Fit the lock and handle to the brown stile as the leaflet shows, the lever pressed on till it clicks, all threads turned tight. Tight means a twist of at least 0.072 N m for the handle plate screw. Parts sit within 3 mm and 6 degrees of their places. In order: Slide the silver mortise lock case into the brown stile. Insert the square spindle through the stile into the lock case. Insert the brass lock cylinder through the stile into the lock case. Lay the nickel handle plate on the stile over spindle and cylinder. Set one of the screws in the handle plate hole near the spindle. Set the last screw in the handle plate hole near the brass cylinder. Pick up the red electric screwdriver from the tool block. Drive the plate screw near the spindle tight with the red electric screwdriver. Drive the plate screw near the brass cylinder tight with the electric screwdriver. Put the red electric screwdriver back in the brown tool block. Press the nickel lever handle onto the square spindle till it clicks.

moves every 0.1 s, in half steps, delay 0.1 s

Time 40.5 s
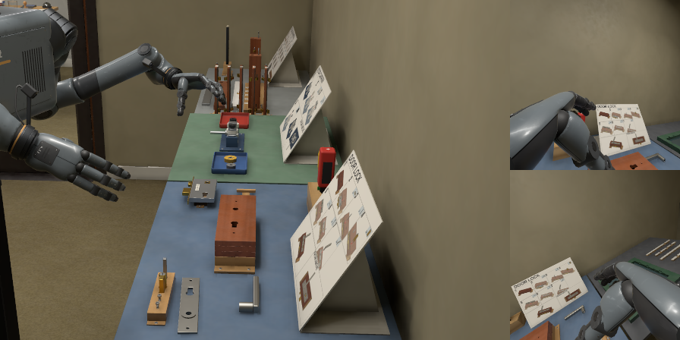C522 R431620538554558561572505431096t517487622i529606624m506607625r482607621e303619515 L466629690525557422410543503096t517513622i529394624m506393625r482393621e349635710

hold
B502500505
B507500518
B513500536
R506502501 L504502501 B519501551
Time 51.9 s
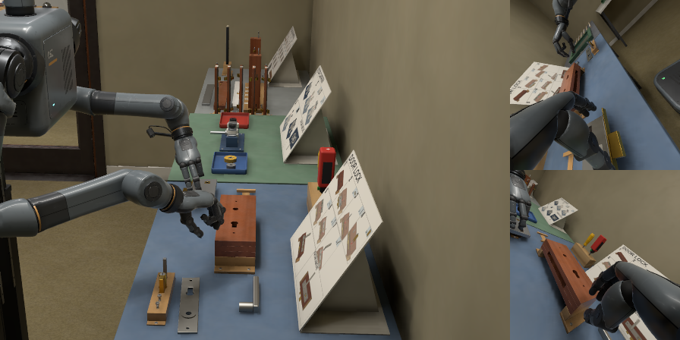C522 R477680598528594520577466554024t517526623i525567625m506567624r487540567e370643529 L459697702521598505471501596096t517510622i529396624m506396625r487460566e358634721

L501526498
L500524500
L500514500
hold
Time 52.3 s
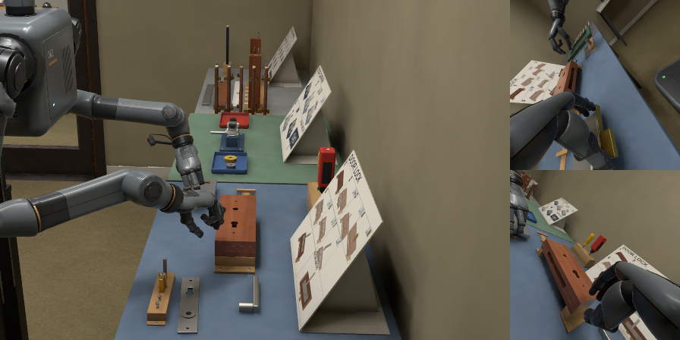C522 R477680598528594520577466554024t517526623i525567625m506567624r487540567e370643529 L459701702521598505471501596096t517510622i529396624m506396625r487460566e359635720

hold
hold
Lt500494501i499507501m500505500
hold
Lm500505500
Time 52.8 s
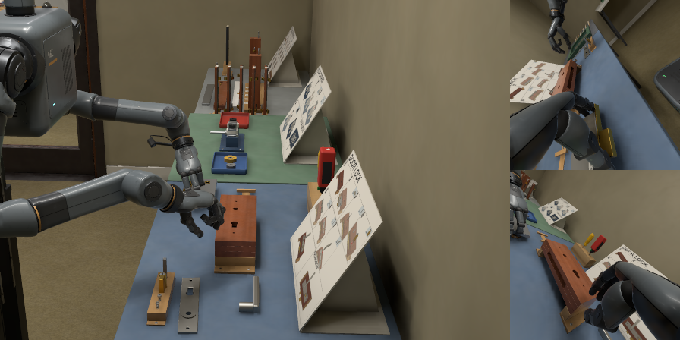C522 R477680598528594520577466554024t517526623i525567625m506567624r487540567e370643529 L459701702521598505471501596090t517507623i528401625m506399625r487460566e359635720

Lt500499501i500504500m500505500
Lt500503500m500501500
Li500504500
Li500504500m500499500
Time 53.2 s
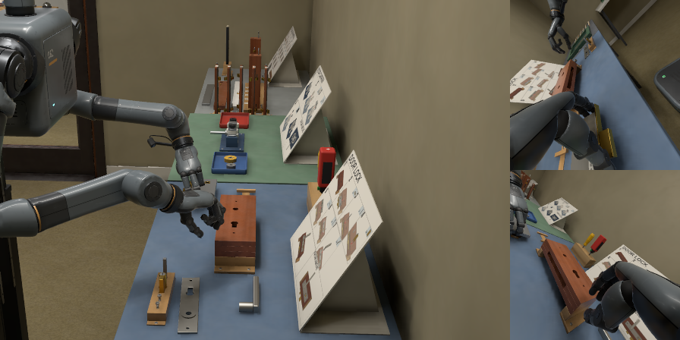C522 R477680598528594520577466554024t517526623i525567625m506567624r487540567e370643529 L459701702521598505471501596089t517508623i528405625m506400624r487460566e359635720

Li500504500
Li500504500
Lt500499500i500499500m500501500
Lt500487503i500505501m500508501r500500499
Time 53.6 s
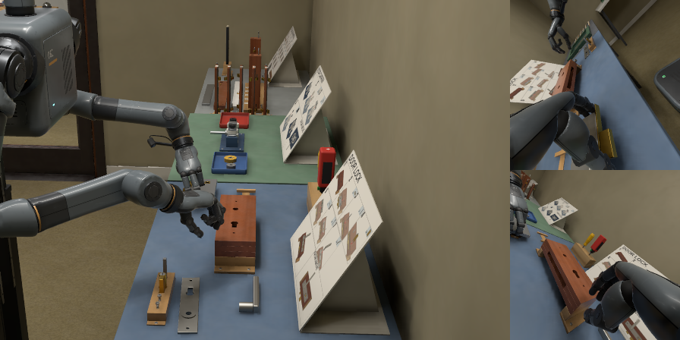C522 R477680598528594520577466554024t517526623i525567625m506567624r487540567e370643529 L459701702521598505471501596088t517508623i528407625m506400624r487460566e359635720

Lt500472504i499512501m500514500r500500497
Lt501462502i499518500m500519499
L499502502i499517500r500500497
L500502500t502465501i499518500m500520499r500500497
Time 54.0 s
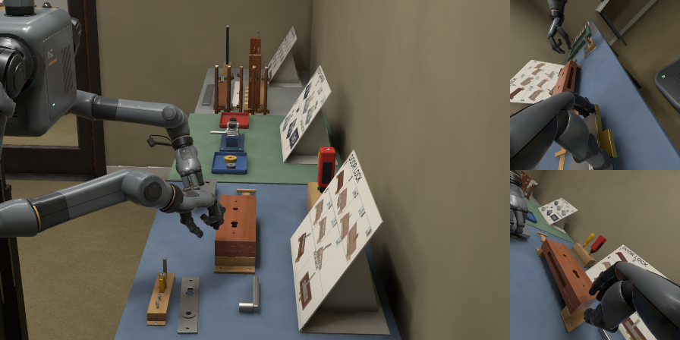C522 R477680598528594520577466554024t517526623i525567625m506567624r487540567e370643529 L459701702521598506471501596080t516502625i528409625m506402625r487460563e359635720

hold
Lr500500497
Lr500500497
hold
L500494491
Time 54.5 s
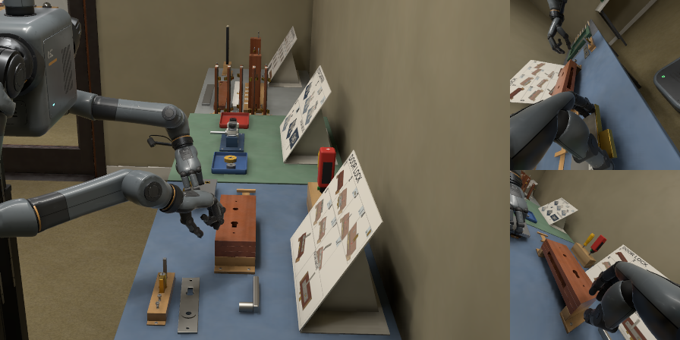C522 R477680598528594520577466554024t517526623i525567625m506567624r487540567e370643529 L459701702521598506471501596080t516502625i528409625m506402625r487460559e359635720

L501480473501500498500r500499498
L503474445
L504484413500500496500e495518472
L504488393i499518499r500499499e498526462
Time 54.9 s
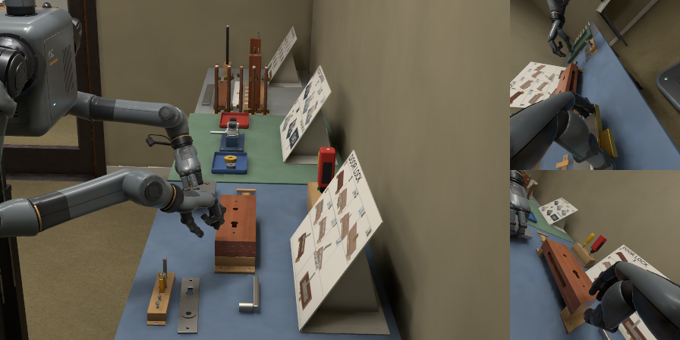C522 R477680598528594520577466554024t517526623i525567625m506567624r487540567e370643529 L459698690522597505471501596080t517502625i528409625m506403625r487459557e358637717

L503492390500500496500e499526461
L503496394501500494500e498524458
L501498394501498489500e494524451
L501496394500498487500e489524444
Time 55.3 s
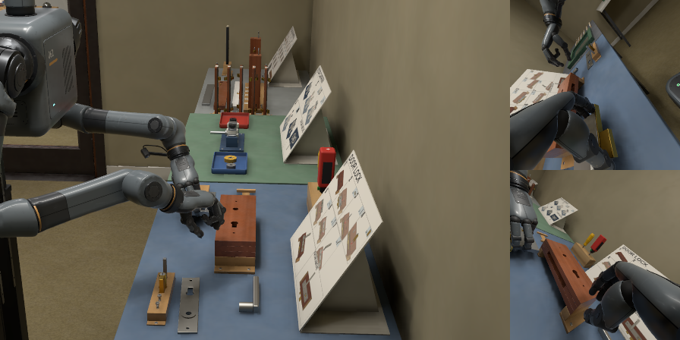C522 R477680598528594520577466554024t517526623i525567625m506567624r487540567e370643529 L460698663527596506470502595080t517502625i528410625m506403625r487458557e358643707

L497496392501498482500e484522437
L497498392502498480500e480518432
L497500392501498478500e478516424
L498498403502496476500e476508428
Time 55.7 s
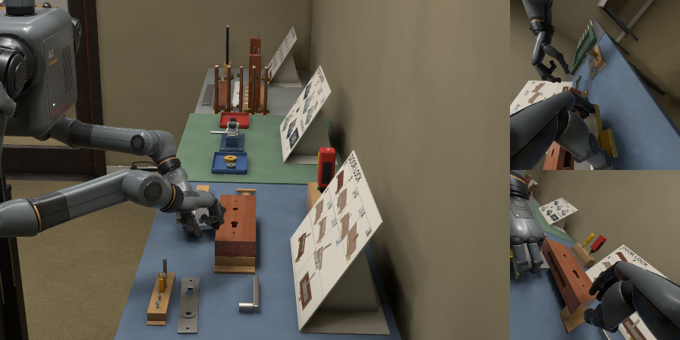C522 R477680598528594520577466554024t517526623i525567625m506567624r487540567e370643529 L461698642538592506469506595080t518502625i528410625m506403625r487458557e354647692

L497498417502496476500e478502449
L497498442500498479500e487498474
L497498476e492498493
Le497498501
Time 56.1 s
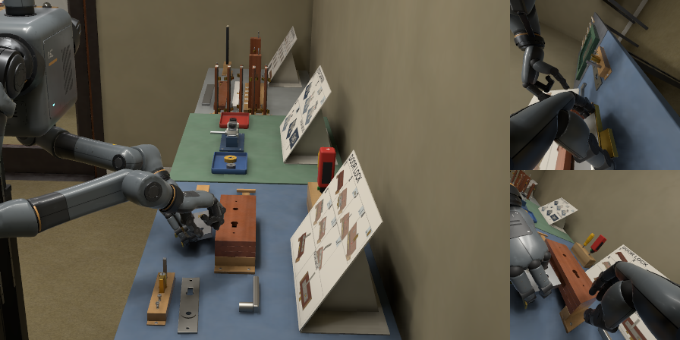C522 R477680598528594520577466554024t517526623i525567625m506567624r487540567e370643529 L461698630550586507468510594080t518503625i528410625m506403625r487458557e352647685

Re496504507 L498500504501500498500t499466501r500499500
hold
L498498499
L498496499503500499500
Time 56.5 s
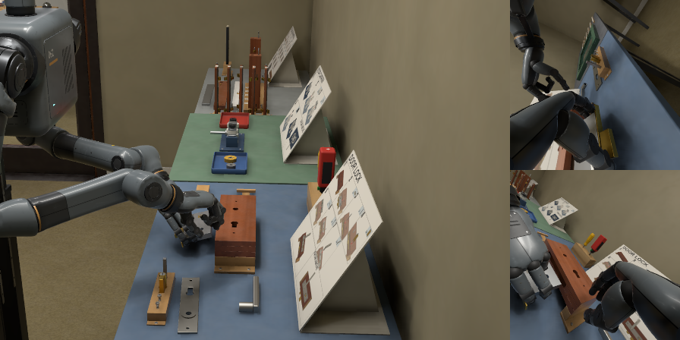C522 R477680598528594520577466554024t517526623i525567625m506567624r487540567e369643530 L461698630550586507468511594080t518503625i528410625m506403625r486457557e351647685

hold
hold
L509496500505500503500e516506504
L517492498509500505500e531510506
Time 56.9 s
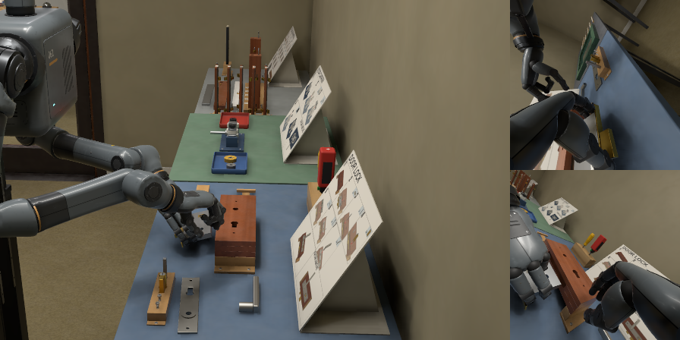C522 R477680598528594520577466554024t517526623i525567625m506567624r487540567e369643530 L462697630549587510468507594080t518503625i528410625m506403625r486457557e353648685

L517492498e527508508
L512496500e519504511
L504500500502500501500
L500500500501500503500
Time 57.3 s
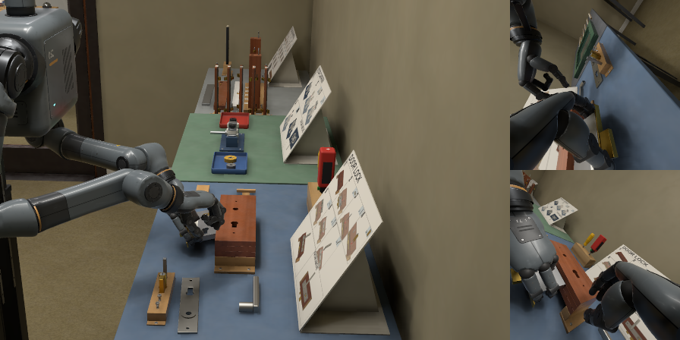C522 R477680598528594520577466554024t517526623i525567625m506567624r487540567e369643530 L464698630547588511468505595080t517503625i528410625m506403625r486457557e357649687

L500496500501500507500
L503492499501500510500
L504490500500500512500
L506490501500500512500t498466501i499518500m500518499
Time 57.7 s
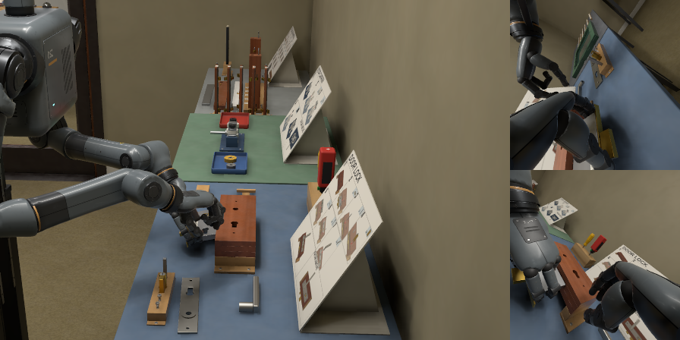C522 R477680598528594520577466554024t517526623i525567625m506567624r487540567e369643530 L464697630541591510468504595080t517503625i528410625m506403625r486457557e361650688

L506490501502500513500
L504488500502500513500
L501490498500500512500
L502490496501500510500
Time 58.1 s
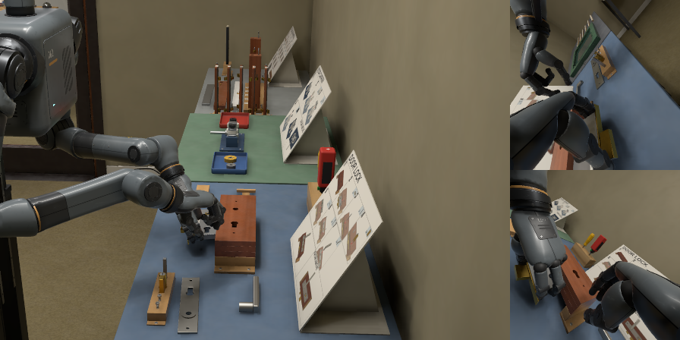C522 R477680598528594520577466554024t517526623i525567625m506567624r487540567e369643530 L465695629531594510468501595080t516503625i528410625m506403625r486457557e365651687

L504492497501502507500
L503492499502504505500
L502494501
L504496502502504501500
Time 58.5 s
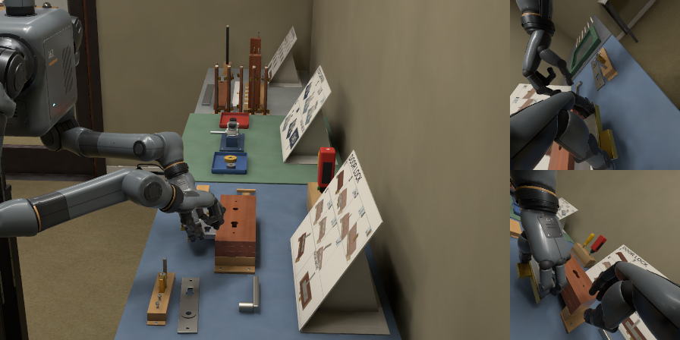C522 R477680598528594520577466554024t517526623i525567625m506567624r487540567e369643530 L465694630528596510469500595080t516503625i527410625m506403625r486457557e368651688

L506496501502506501500
L506496501
L504496500
Lt501466501i499517500
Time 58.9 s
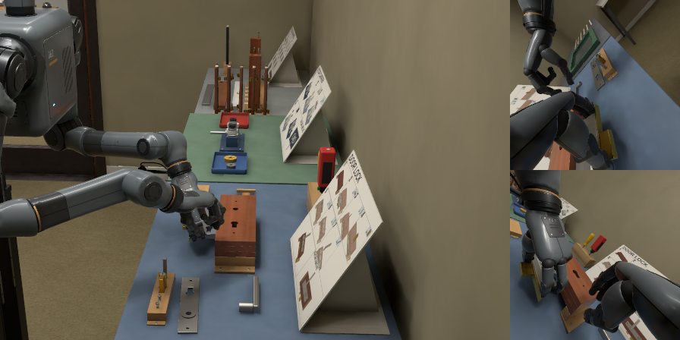C522 R477680598528594520577466554024t517526623i525567625m506567624r487540567e369643530 L467694630527596509471499596080t516503625i527410625m506403625r486457557e370651689

hold
L497496501
hold
L502498501
L509498500
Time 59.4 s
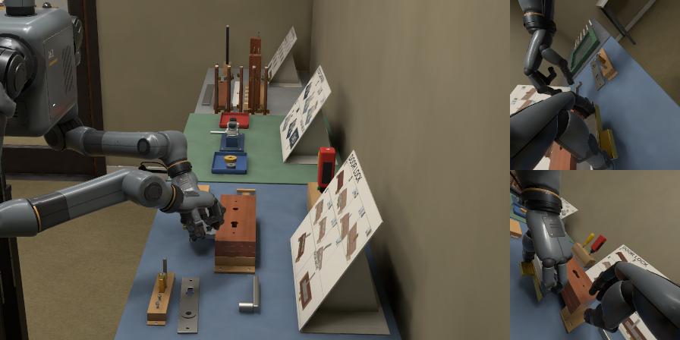C522 R477680598528594520577466554024t517526623i525567625m506567624r487540567e369643530 L467694630527596509472499596080t516503625i528410625m506403625r486457557e371651689

L518496501
L522496498
L522496498
L512496499
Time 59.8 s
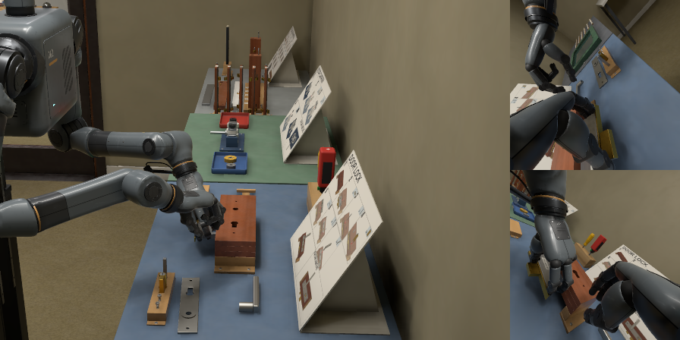C522 R477680598528594520577466554024t517526623i525567625m506567624r487540567e369643530 L471694630527596509472499596080t517503625i528410625m506403625r486457557e375652688

hold
hold
hold
hold
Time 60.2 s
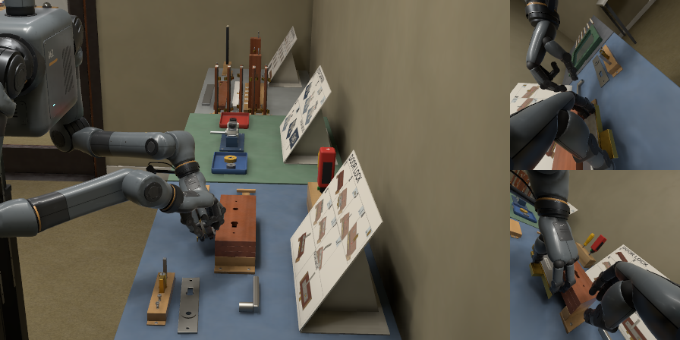C522 R477680598528594520577466554024t517526623i525567625m506567624r487540567e369643530 L471693630527596509472499596080t517503625i528410625m506403625r486457557e375652688

L500500500500500500500t500483502i500509500m500509500
Lt499500500i500501500m500501500
Lt500501500i500499500m500499500
Lt500501500i500498500m500498500
Lt500501500i500498500m500498500
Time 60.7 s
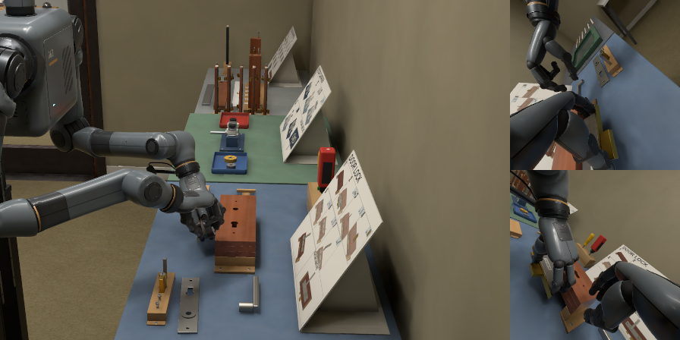C522 R477680598528594520577466554024t517526623i525567625m506567624r487540567e369643530 L472694630527596509472500596084t517506624i528409625m506402625r486457557e375652688

Lt500501499i500497500m500497500
Lt500505499i501487499m500493500r500501504
Lt500507498i502485498m500493500r500501505
Lt500507498r500501505
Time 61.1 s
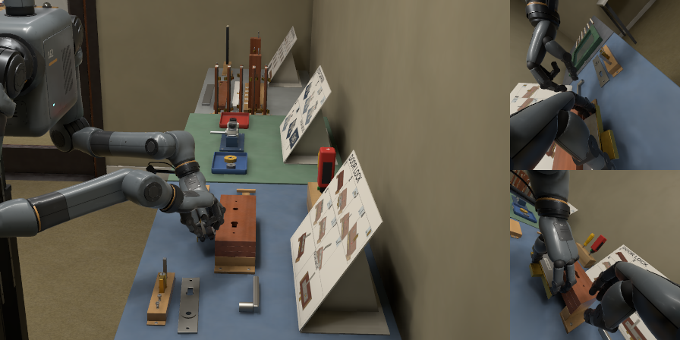C522 R477680598528594520577466554024t517526623i525567625m506567624r487540567e369643530 L472693630527596509472499596094t517508623i529399625m506397625r487458558e375652688

Lt500504499i500497499m500498499r500501505
Lt500501500r500501505
Lr500501504
L499498502496506500500
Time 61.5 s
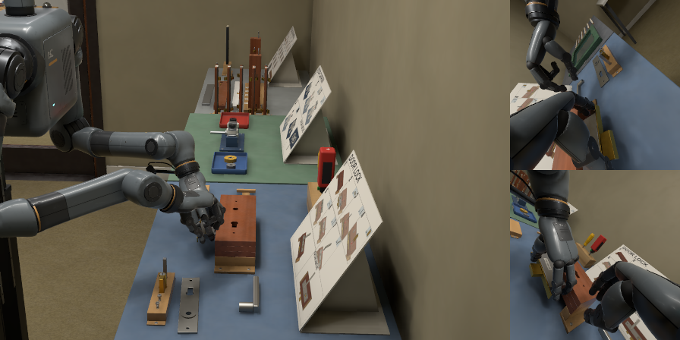C522 R477680598528594520577466554024t517526623i525567625m506567624r487540567e369643530 L471694630527596509472499596096t517513622i529393623m506393624r487459565e375652688

L494494503485514499500i500501500
L490490506477518497500r500500501
L487488507474520497500
L488488505474522497500
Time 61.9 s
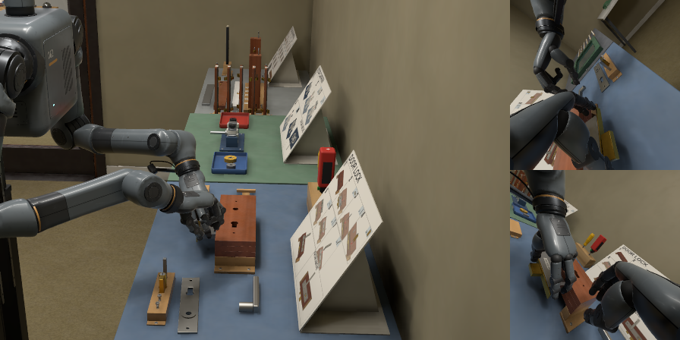C522 R477680598528594520577466554024t517526623i525567625m506567624r487540567e369643530 L470692630529595491484514598096t517513622i529394623m506393624r487460567e374650695

L491488504474522497500e504490530
L494488503474522497500
L494490503476522498500
L505492503480516498500
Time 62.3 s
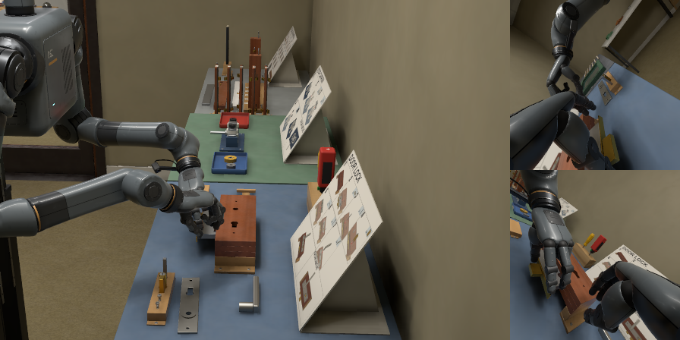C522 R477680598528594520577466554024t517526623i525567625m506567624r487540567e369643530 L468689630529591471499530595096t517513622i529394623m506393624r487460567e376648702

L520496502
L531498501
L537500499
L537500499t495499500
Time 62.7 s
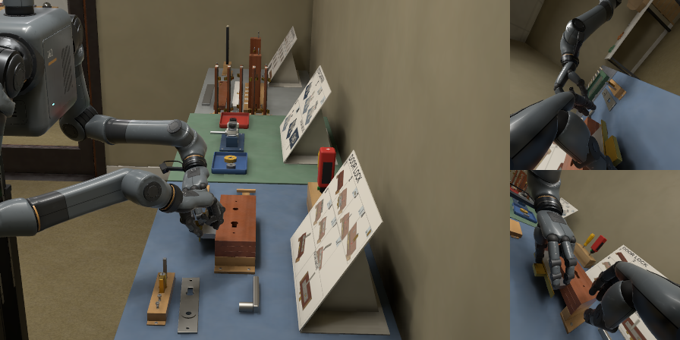C522 R476680598528594520577466554024t517526623i525567625m506567624r487540567e369643530 L472688630527589464503536593096t521514622i529394623m506393624r487460567e381648702

R501500498 L535500499
L529500497t494499500
R500500500 L521500500t494499500
L511500501
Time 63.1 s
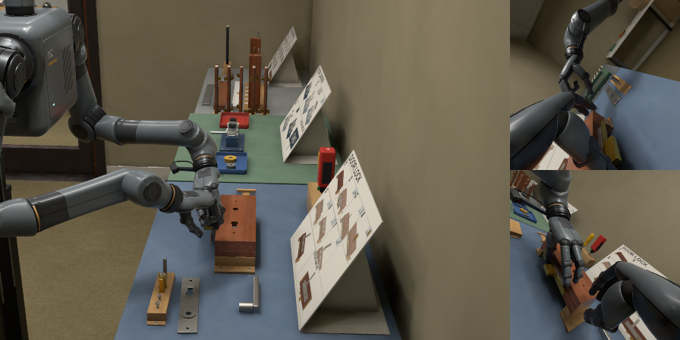C522 R476680598528594520577466554024t517526623i525567625m506567624r487540567e369643529 L478688630527589464503536593096t518513622i529394623m506393624r487460567e387648701

Lt495499500
hold
R502500501
hold
R496500498497504505500 L495492502t495499500i500501501m500501500
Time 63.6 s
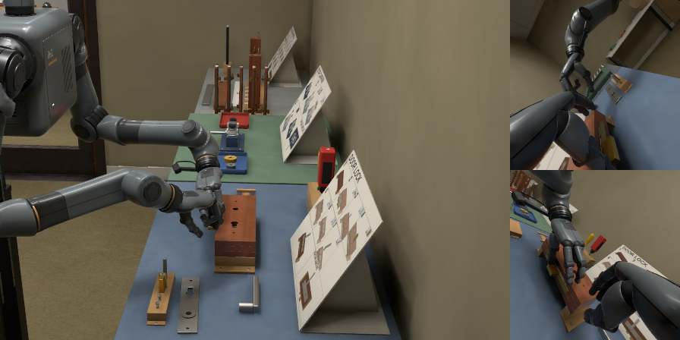C522 R476680598528594520577466554024t517526623i525567625m506567624r487540567e369643530 L479688630527589464503536593096t517512622i529394623m506393624r487460567e387648701

R490500493492512514500 L477480505500500500500
R482498488489518519500 L478470524498492504500t500495501i499506501m500506500
R473496483489520521500 L500464555497480510500t503496501
R467498477489520521500 L521462575494474515500t504492501i499507500m500506500
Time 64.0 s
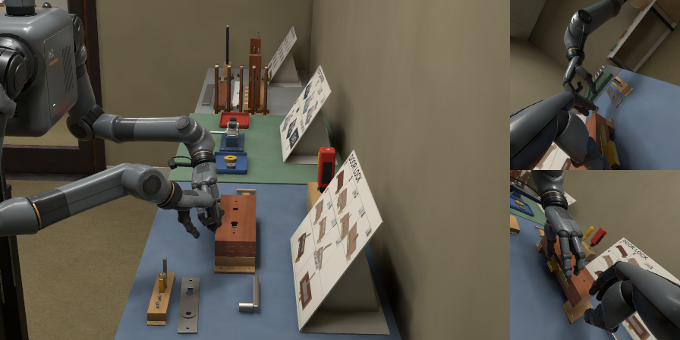C522 R473680596519597512585477548024t517526623i525567625m506567624r487540567e367645534 L476683634527590465498537593096t514509623i529398624m506397624r487460567e382647704

R464502474487520520500 L531462581494472515500i500505500m500506500e491496513
R456508467487518520500 L534466580494470515500t501494500i499506500m500506500
R443516458490514518500 L534474580494468515500t500496500m500506500
R442520457493510512500 L532488579494470515500t500494500i499506500m500506500
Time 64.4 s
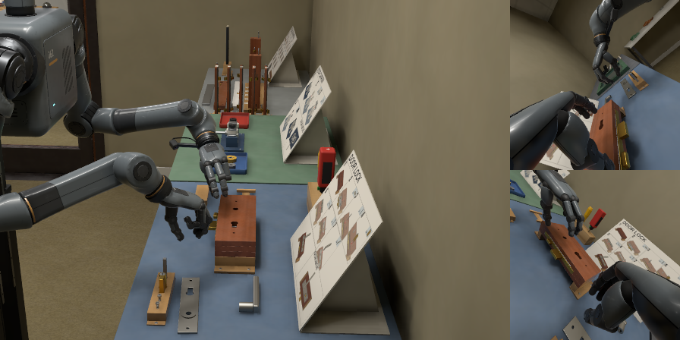C522 R462682587504600501593496536024t517526623i525567625m506567624r487540567e360644535 L483675654524591466469540586079t517501623i528406624m506405624r487460567e380646707

R448520462496506507500 L533498582494470515500t500497500i500502500m500501500
R464514474498502504500 L533510582494470515500t500488501i500506501m500505500r500500499
R485506490 L533526582494470515500t500496500i500503500m500502500r500501500
L535536583497470514500t500497500i500504500m500505500
